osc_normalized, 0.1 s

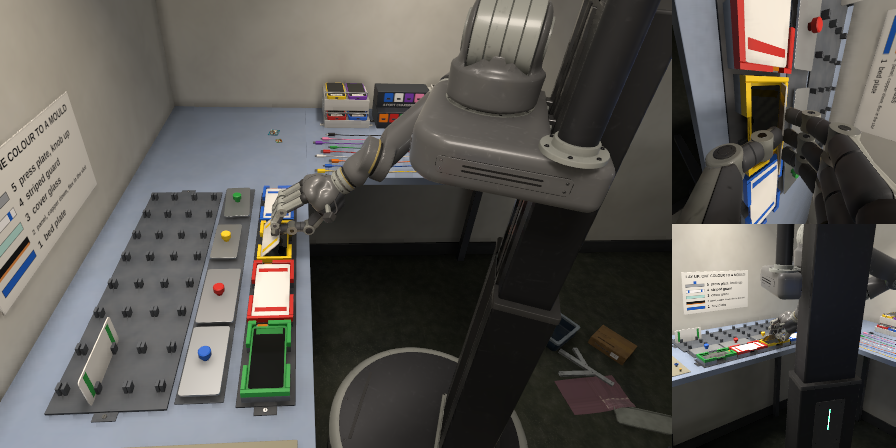R 461 2 71, 71 30 -64, 58 27 77, 0, tips 0 -13 176, 30 9 178, 0 7 179, -30 6 178. Base. Camera 82 784 712, 24 -77 -59, -95 -32 4

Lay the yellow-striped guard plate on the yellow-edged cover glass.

[-0.008, -0.004, -0.012, -0.023, 0.050, -0.007, 1.00, 0.000, -0.028, 0.010, 0.000, 0.013, 0.003, 0.000, 0.019, 0.006, 0.000, 0.013, 0.003, 0.000, 0.000, 0.000]
